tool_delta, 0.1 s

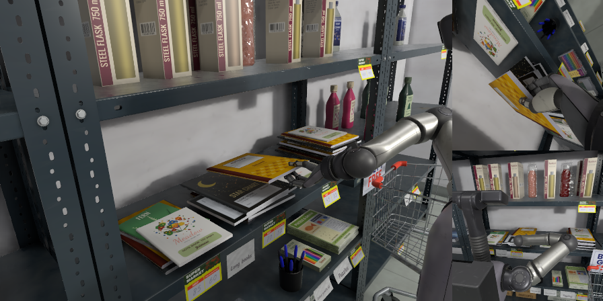R 168 335 828, -69 -22 69, -16 97 16, 5, tips 13 38 103, 18 55 104, 3 56 104, -10 55 101. Base. Camera 459, -2 32 95, 100 5 0

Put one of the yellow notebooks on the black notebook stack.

R453503485499501500495t504527482i499481493m501492497r500497499 B500500500
